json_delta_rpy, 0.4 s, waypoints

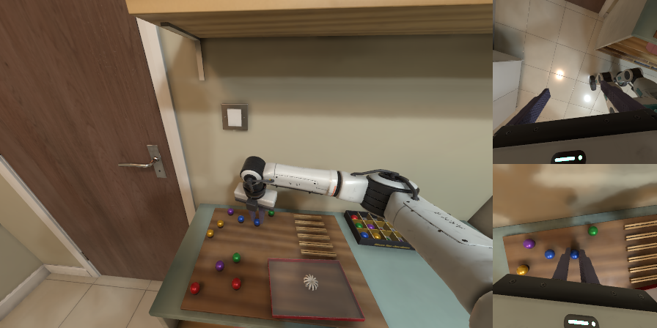R 546 -228 40, 18 -16 -97, -68 -73 0, 22. L 271 400 196, 0 0 -100, 0 -100 0, 128. Base. Head -21 30. Camera 154 -32 528, 81 -31 -50, -36 -93 0

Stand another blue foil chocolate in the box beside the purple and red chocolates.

{"right": {"position": {"x": -0.2, "y": -3.3, "z": 27.9}, "grip": 0.16}, "head": {"pan": 0.1, "tilt": 0.1}}
